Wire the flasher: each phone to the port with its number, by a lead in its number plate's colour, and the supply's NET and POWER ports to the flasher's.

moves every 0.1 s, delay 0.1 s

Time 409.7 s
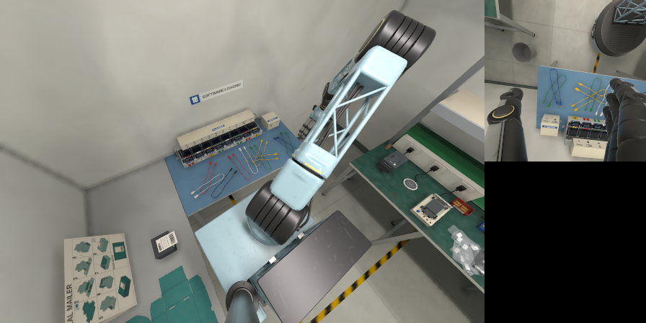C558 R611706439500600500418500443153t500408676i530590678m500590678r470590678e588552365

hold
Ri500503499r500503499
Ri500513494r500513494
Ri500520490r500520490
Ri500528482r500528482
Ri500522485r500522485
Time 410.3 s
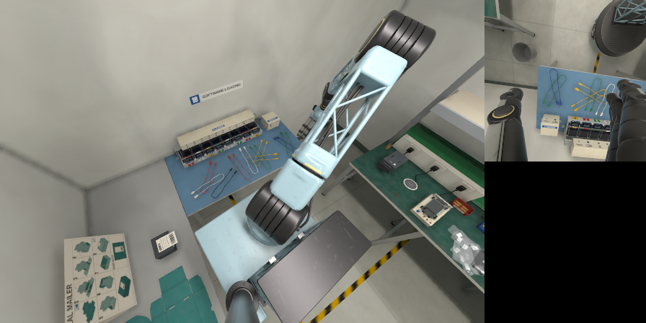C558 R611706439500600500418500443153t500408676i530605671m500590678r470605671e588552365

Ri500515489r500515489
Ri500507494r500507494
hold
Ri500501499r500501499
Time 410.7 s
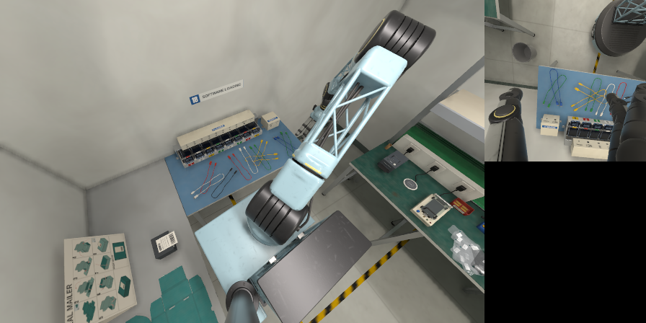C558 R611706439500600500418500443153t500407676i530623659m500590678r470623659e588552365

Rt500504500m500497500
Rt500507500m500493500
Rt500510500m500490500
Rt500511500m500490500
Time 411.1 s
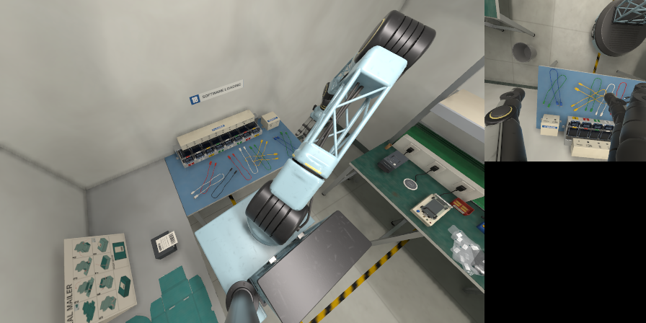C558 R611706439500600500418500443149t500413676i530622659m500585679r470622659e588552365

Rt500510499m500490499
Rt500508499m500489499
Rt500506499m500489499
Rt500506500m500490500
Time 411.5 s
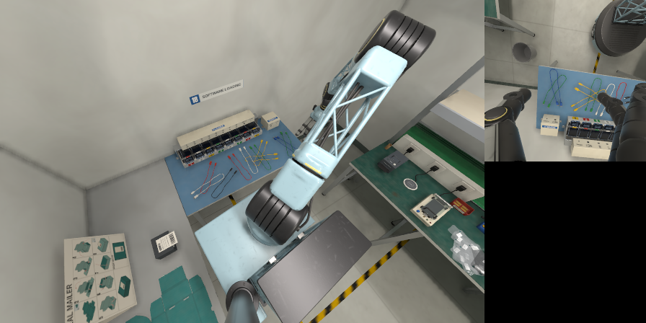C558 R611706439500600500418500443124t500424676i530623659m500571678r470623659e588552365

Rt500507500m500490500
Rt500508500m500489500
Rt500508500m500488500
Rt500509500m500488500
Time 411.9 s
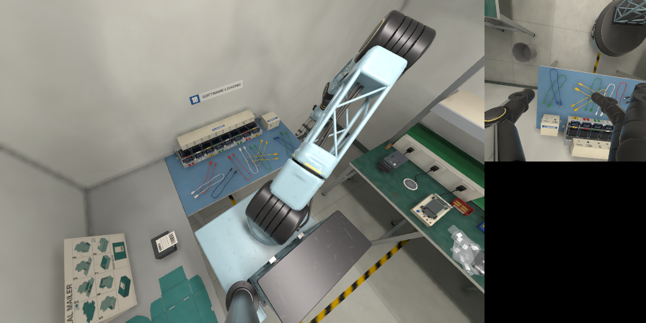C558 R611706439500600500418500443104t500431676i530623659m500559678r470623659e588552365

Rt500509500m500488498
Rt500509500m500488493
Rt500509500m500488488
Rt500509500m500489485
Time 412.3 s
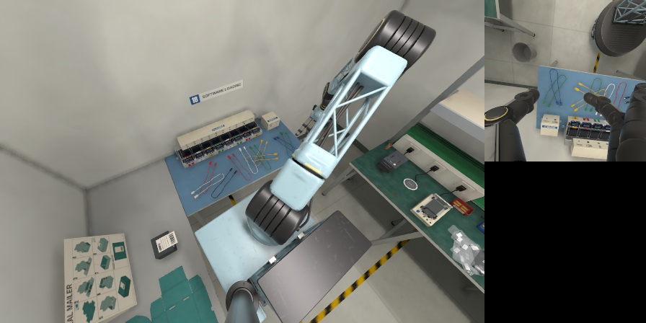C558 R611706439500600500418500443079t500440676i530623659m500543673r470623659e588552365

Rt500509500m500490489
Rt500510496m500491494
Rt500511491m500490498
Rt500511486m500490499
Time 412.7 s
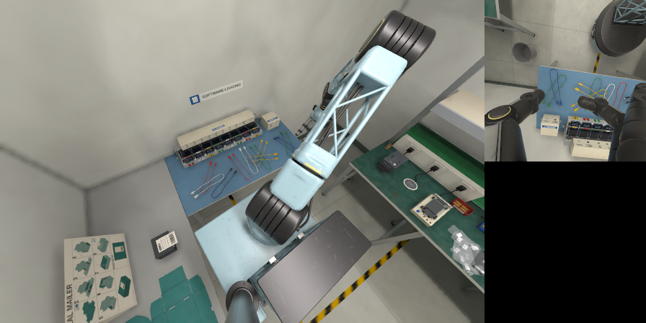C558 R611706439500600500418500443056t500451674i530623659m500530660r470623659e588552365

Rt500511485m500489500
Rt500510489m500495500
Rt500509494m500496500
Rt500507499m500498500
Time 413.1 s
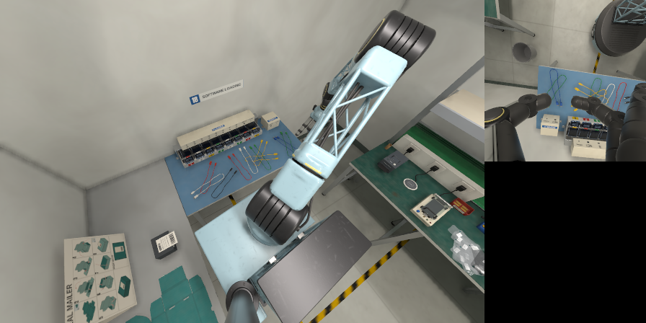C558 R611706439500600500418500443031t500466658i530623659m500520660r470623659e588552365

Rt500506501
Rt500505501
Rt500507500
hold
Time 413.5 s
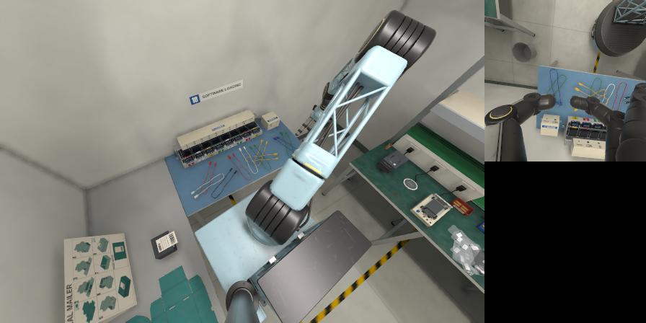C558 R611706439500600500418500443023t500472658i530623659m500518660r470623659e588552365

Rt500505500
Rt500504500
Rt500503498i500501499m500493497r500501499
Rt500501500i500502498m500499500r500502498
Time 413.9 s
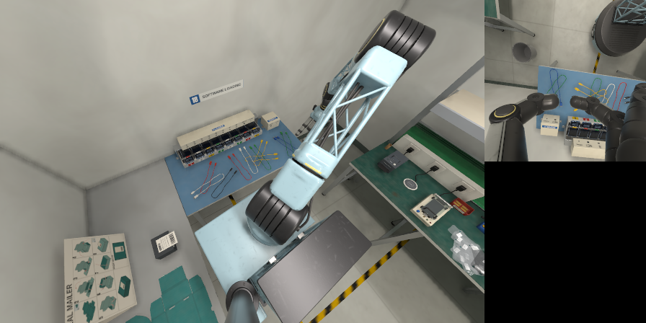C558 R611706439500600500418500443017t500478658i530623659m500518660r470623659e588552365

Rt500501499m500498499
Rt500501501i500504497m500503502r500504497
Rm500503501
Ri500502498r500502498
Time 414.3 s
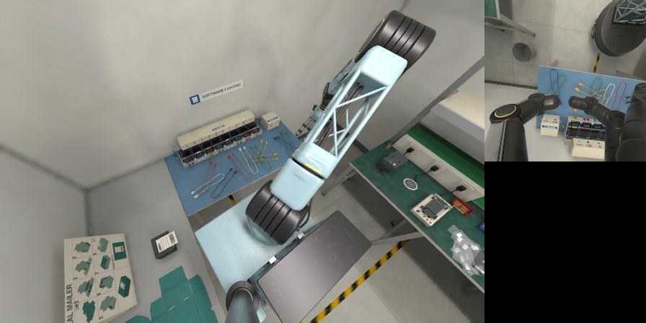C558 R611706439500600500418500443014t500479658i530623658m500516660r470623658e588552365

Ri500501499m500501500r500501499
B500500498
B500500492
B501500483
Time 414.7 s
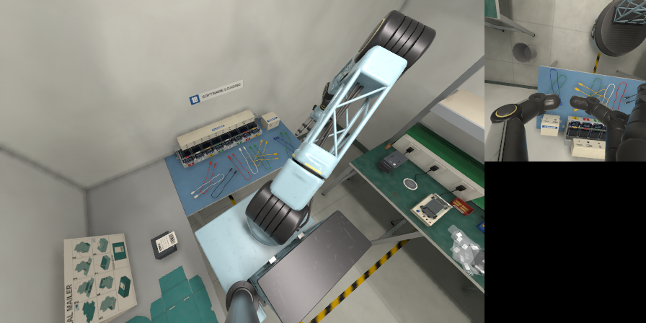C558 R611706439500600500418500443015t500480658i530625657m500518660r470625657e588552365

B501500473
R501500499 B501500465
B501500457
R501499499 B502500450
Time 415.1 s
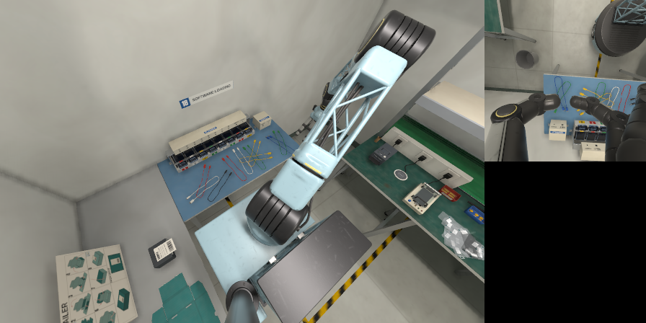C558 R611706439500600499418500443015t500480658i530625657m500518660r470625657e587552365

R501499500 B502500443
R501500500 B502500436
B502500431
R501500499 B503500427
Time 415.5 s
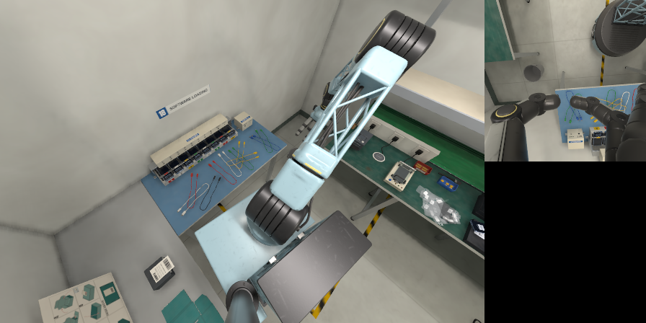C558 R612706439500600499418500443015t500480658i530625657m500518660r470625657e586552366

B503500424
B503500421
R500500499 B502500419
B502500418
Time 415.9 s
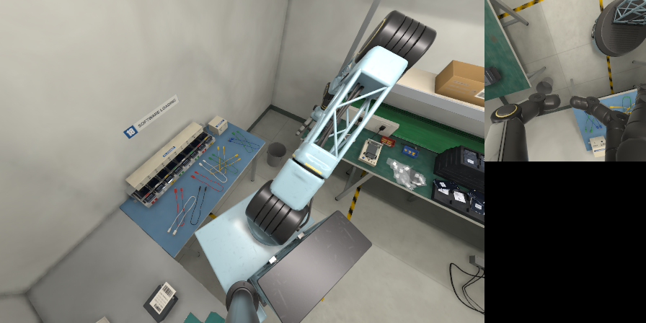C558 R612706439500600499418499443015t500480658i530625657m500518660r470625657e586552366

B503500419
B503500421
B503500424
B502500427
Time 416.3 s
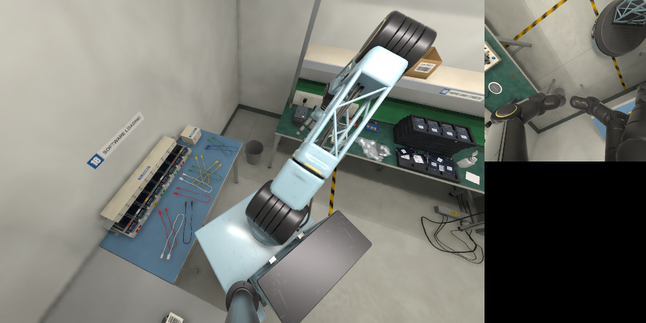C558 R612707439500600499418499443015t500480658i530625657m500518660r470625657e586552366

B502500431
B502500436
R499499500 B502500443
B502500450
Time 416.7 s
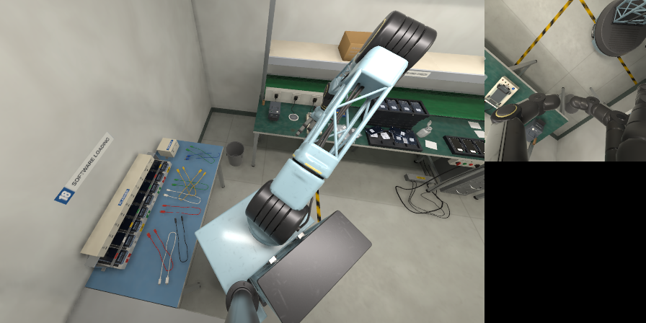C558 R612706439500600500418499443015t500480658i530625657m500518660r470625657e586552366

B502500457
R499500500 B501500465
B501500473
R498500500 B501500482
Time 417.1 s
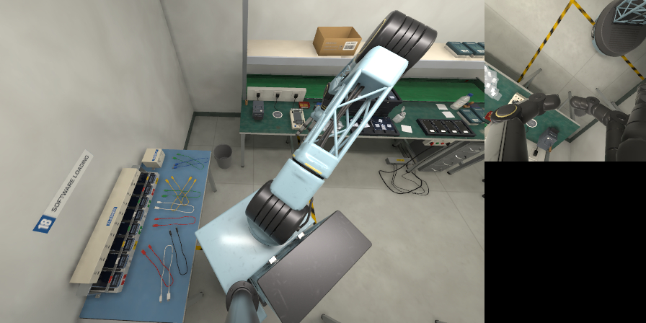C558 R612706439500600500418499443015t500480658i530625657m500518660r470625657e587552365

R498499501 B501500491
B506500498
B519500500
B535500500
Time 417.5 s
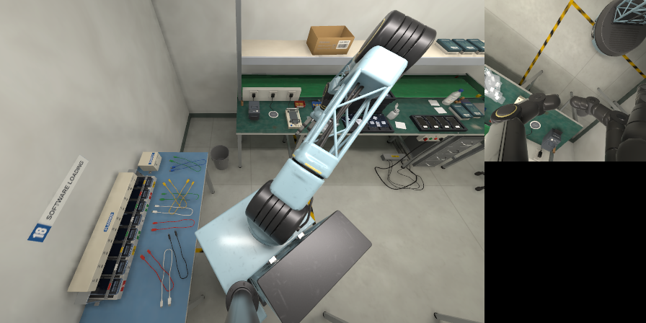C558 R611706440499600500418499443015t500480658i530625657m500518660r470625657e588552365

B545500499
B545500499
R500500499 B537500499
B522500499
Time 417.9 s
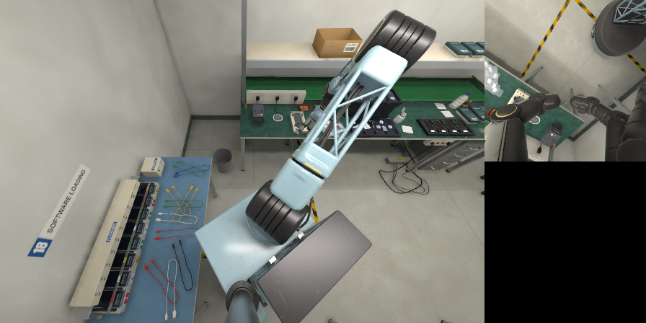C558 R612707439500600499418499443015t500480658i530625657m500518660r470625657e590552362

B508500502
B501500509
B500500519
B501500528
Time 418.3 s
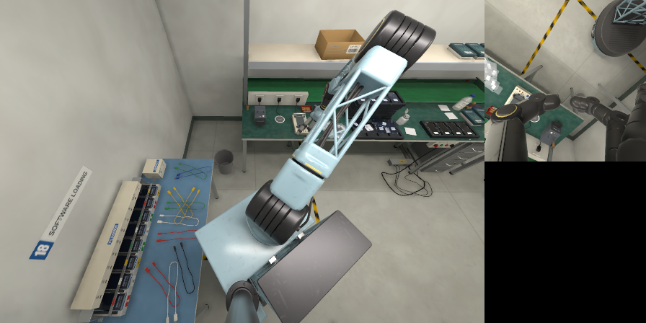C558 R611706440500600500418499443015t500480658i530625657m500518660r470625657e588552365

R497500502 B501500536
B501500544
B501500552
R499500500 B502500559
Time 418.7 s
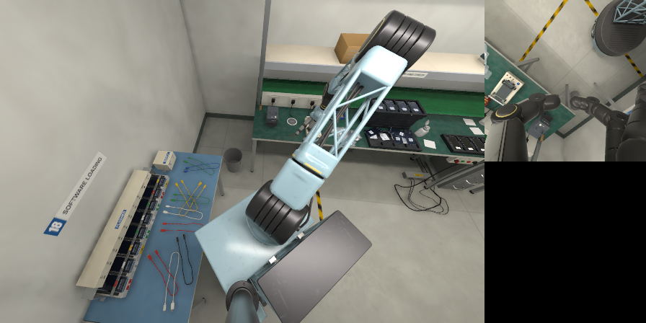C558 R611706440500600500418499443015t500480658i530625657m500518660r470625657e589552364

R498500501 B502500565
B502500570
B502500574
B503500577
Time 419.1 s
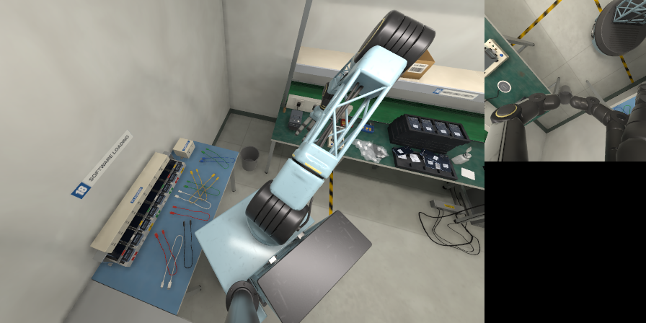C558 R611706440500600499418499443015t500480658i530625657m500518660r470625657e590552363

R499500500 B503500579
B503500581
B503500581
B503500580
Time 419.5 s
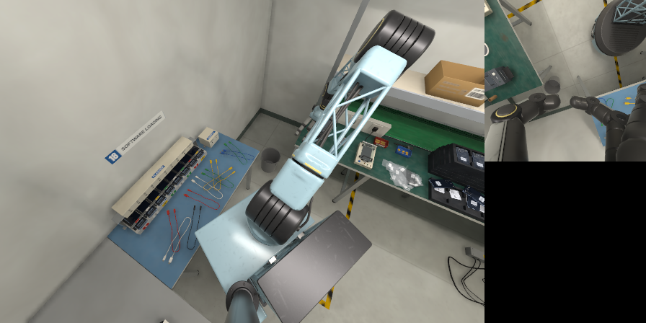C558 R611707440500600499418499443015t500480658i530625657m500518660r470625657e590552363

B502500578
B502500575
B503500570
B503500565
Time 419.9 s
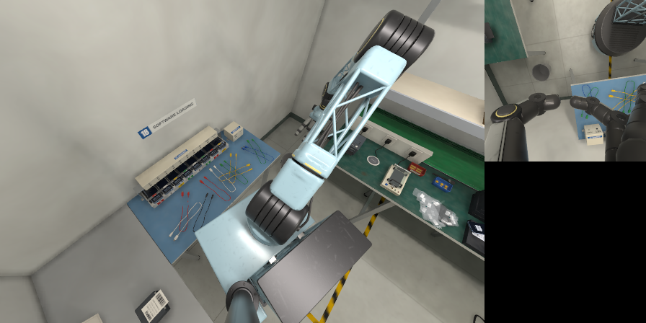C558 R611706440500600499418499443015t500480658i530625657m500518660r470625657e590552363

B502500559
B501500553
R501499499 B501500545
B501500537
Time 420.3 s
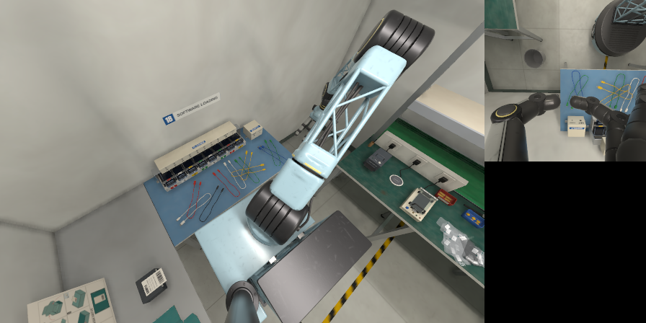C558 R611706440500600499418500443015t500480658i530625657m500518660r470625657e589552364

R501500500 B502500528
R501500499 B501500519
B500500510
R502500499
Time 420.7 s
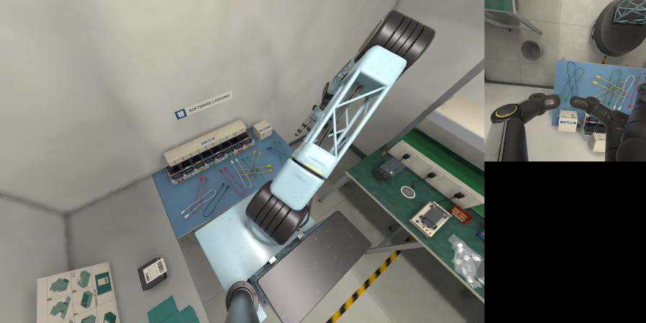C558 R611706439500600499418500443015t500480658i530625657m500518660r470625657e588552364

R502500499
R500500500
hold
hold
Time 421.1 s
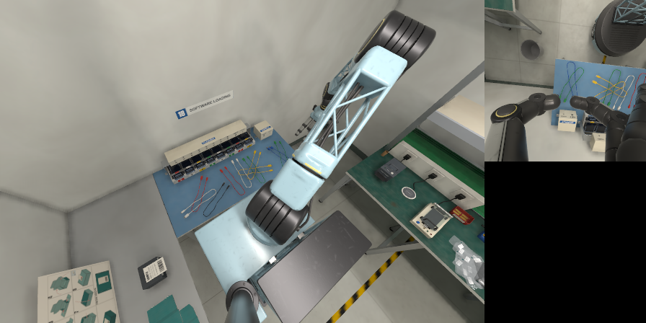C558 R611706439500600499418500443015t500480658i530625657m500518660r470625657e588552365

hold
hold
hold
hold
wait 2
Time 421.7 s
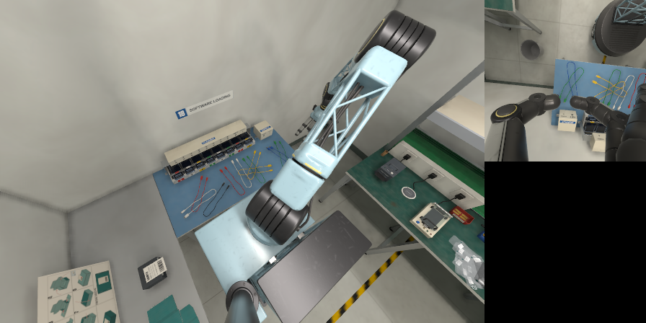C558 R611706439500600500418500443015t500480658i530625657m500518660r470625657e588552365

hold
Re499501498
R500499500e499502497
Re498503496
hold
Re498504496
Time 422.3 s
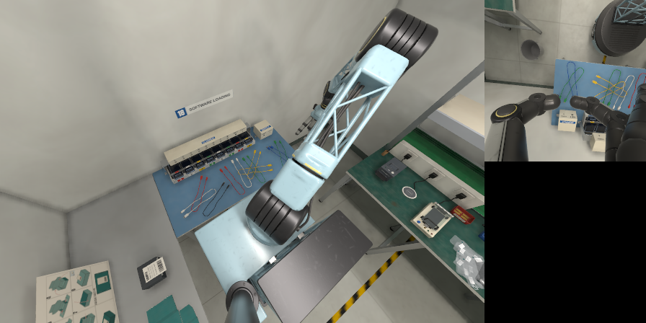C558 R611704440500600500418500443015t500480658i530625657m500518660r470625657e588550364

Re498504495
Re498506495
Re497504495
Re497506495
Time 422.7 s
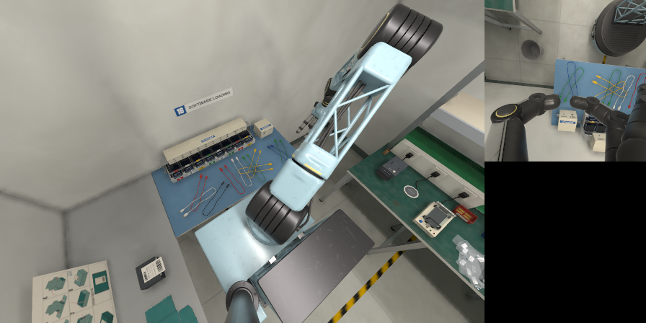C558 R611700439500600500418500443015t500480658i530625657m500518660r470625657e587548362

Re497506494
Re497507493
Re497507493
Re496508493
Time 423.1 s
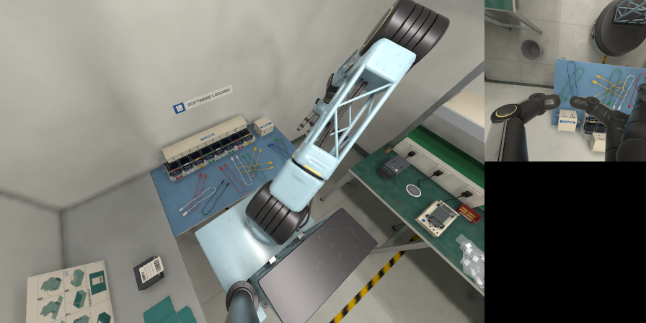C558 R611694440500600500418500443015t500480658i530625657m500518660r470625657e585545360

Re496509493
Re496510492
Re495510492
R500499499e495511492
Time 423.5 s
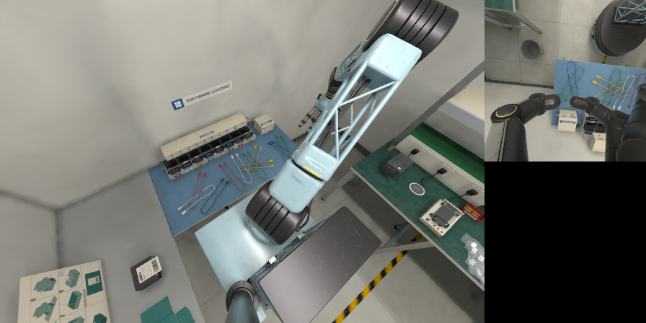C558 R611686439500600500418500443015t500480658i530625657m500518660r470625657e584541357

Re495511491
Re495512491
Re495513492
Re495513492
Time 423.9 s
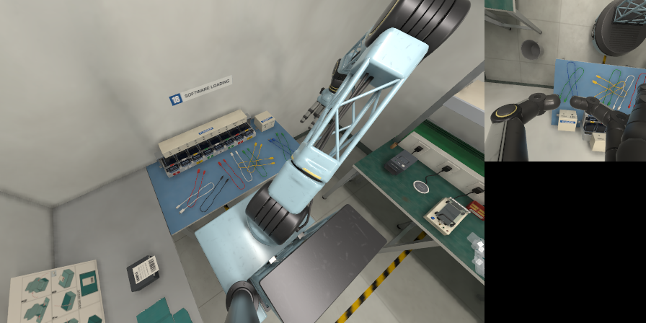C558 R611677439500600500418500443015t500480658i530625657m500518660r470625657e582536353

Re495513492
R499500500e495513492
Re495513493
Re495513493
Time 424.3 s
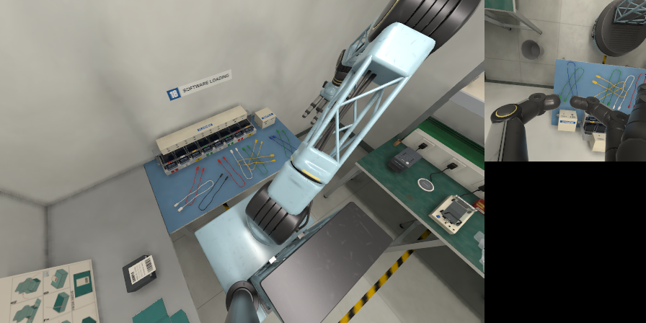C558 R611668439500600500418500443015t500480658i530625657m500518660r470625657e579532350

Re495514493
Re495514493
Re495514493
Re495514493
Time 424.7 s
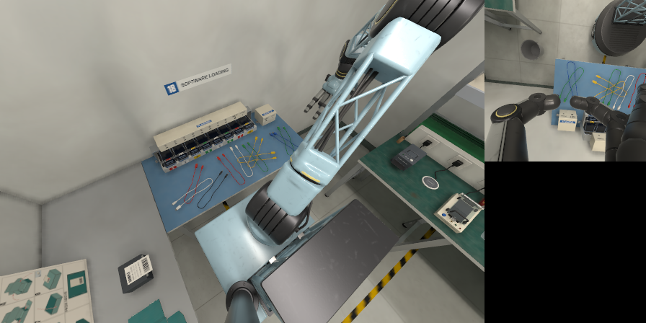C558 R611659439500600500418500443015t500480658i530625657m500518660r470625657e577529347

Re495515493
Re495516493
Re495516494
Re495516494
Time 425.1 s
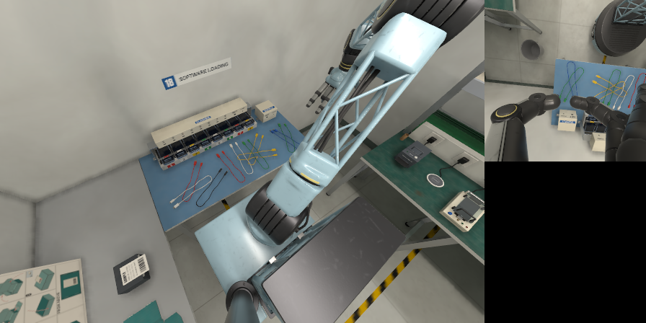C558 R611650439500600500418500443015t500480658i530625657m500518660r470625657e575526344

Re495516494
Re496517494
Re496517494
R500500500e495517495
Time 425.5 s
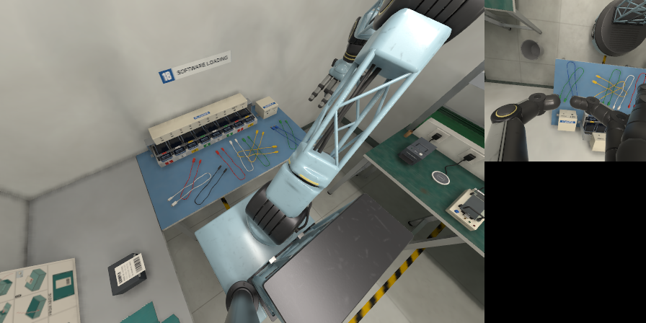C558 R611640439500600500418500443015t500480658i530625657m500518660r470625657e573523341

Re495517495
Re496517495
Re496517496
Re496517496
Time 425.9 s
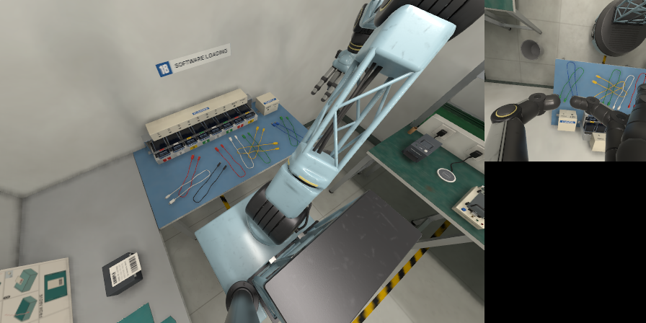C558 R611631439500600500418500443015t500480658i530625657m500518660r470625657e571521339

Re496517496
Re496517496
Re496518497
Re496518497
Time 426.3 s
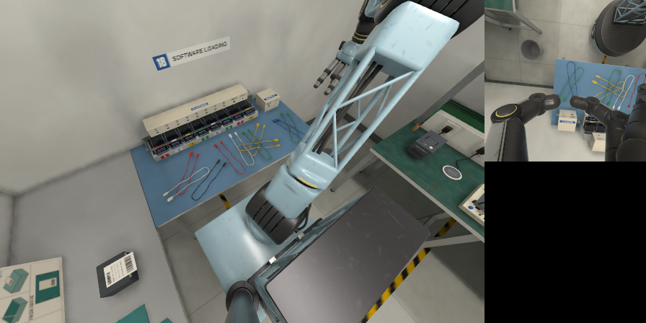C558 R611622439500600500418500443015t500480658i530625657m500518660r470625657e569519337

Re497516497
R500500500e498513497
Re498512498
Re498511499
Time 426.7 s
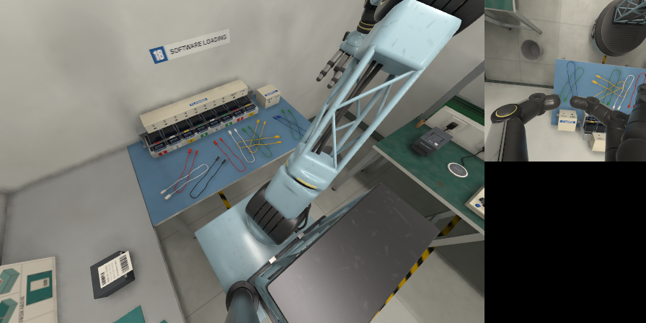C558 R611615440500600500418500443015t500480658i530625657m500518660r470625657e568518336

Re498510499
Re499509499
Re499509499
hold
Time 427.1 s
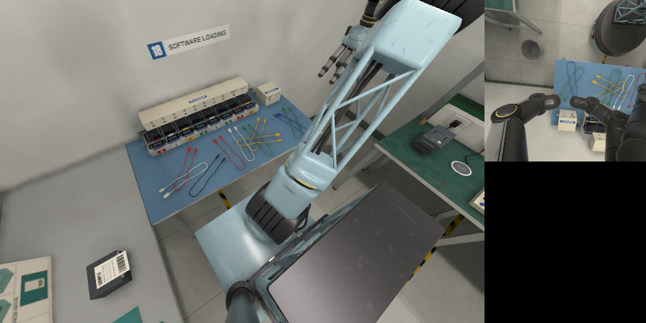C558 R611610440500600500418500443015t500480658i530625657m500518660r470625657e567517335

Re499506499
R500501500
Re500505499
R500500500
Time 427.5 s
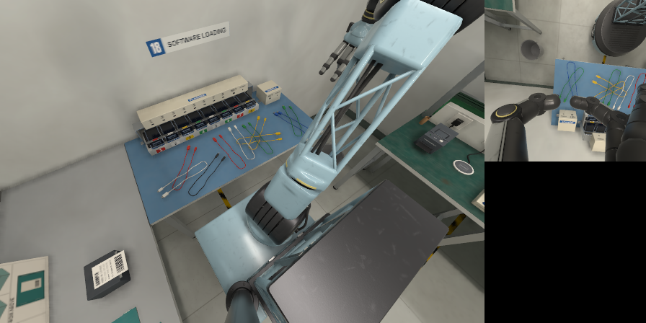C558 R611607439500600499418499443015t500480658i530625657m500518660r470625657e567517335

hold
hold
hold
R486506496500501500500
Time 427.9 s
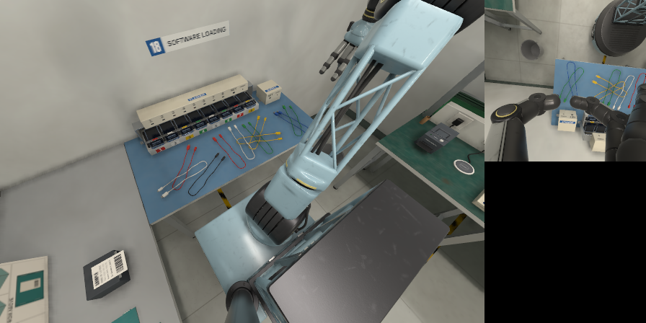C558 R611607439500600500418500443015t500480658i530625657m500518660r470625657e567517335

R472512493
R456518489500502500500
R448522487500503500500
R443524486500504501500
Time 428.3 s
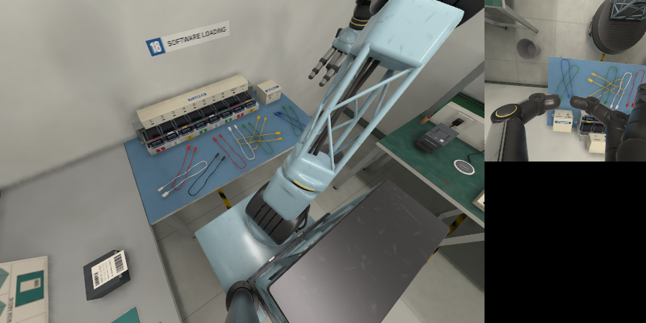C558 R598613436500600500417500445015t500480658i530625657m500518660r470625657e562514332

R442524485500504501500
R443524485499505501500
R443524485499505501500
R442524486499505501500
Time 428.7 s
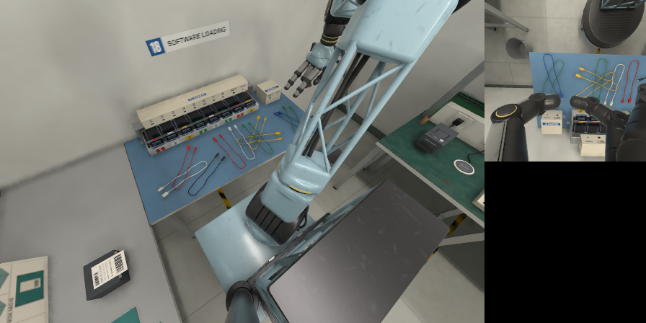C558 R574623430499600499413499451015t500480658i530625657m500518660r470625657e551509327

R442525485500505501500
R443525486500506502500
R443524485500506502500
R443524486499506501500
